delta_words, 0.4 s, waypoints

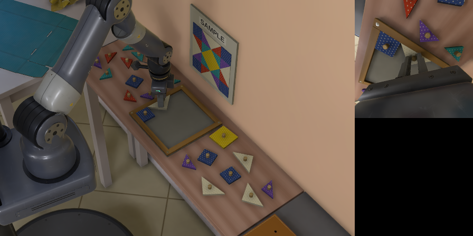R -70 1468 1350, 1 100 0, 8 0 100, 19. Base. Camera 1496, -1 76 65, 100 1 0

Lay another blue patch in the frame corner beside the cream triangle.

R right 3 up 18 near 4 ccw 1
